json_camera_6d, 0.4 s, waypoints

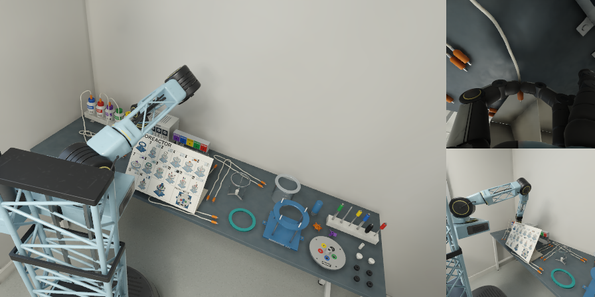R -463 32 1710, -7 86 51, 98 -3 19, 0, tips 0 -13 158, 30 115 165, 0 9 160, -30 114 166. Base. Camera 2015, 17 -76 -62
{"arm": {"position": [-0.463, 0.032, 1.710], "rotation": [-0.175, -0.511, 0.842, 0.982, -0.026, 0.189], "gripper": 0.000, "thumb": [0.000, -0.013, 0.158], "index": [0.030, 0.115, 0.165], "middle": [0.000, 0.009, 0.160], "ring": [-0.030, 0.114, 0.166]}, "base": [0.000, 0.000, 0.000]}

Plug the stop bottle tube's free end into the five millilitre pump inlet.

{"arm": {"position": [-0.458, 0.002, 1.699], "rotation": [0.232, -0.513, 0.826, 0.972, 0.156, -0.176], "gripper": 0.000, "thumb": [0.000, -0.011, 0.156], "index": [0.030, 0.116, 0.164], "middle": [0.000, 0.005, 0.157], "ring": [-0.030, 0.119, 0.161]}, "base": [0.000, 0.000, 0.000]}
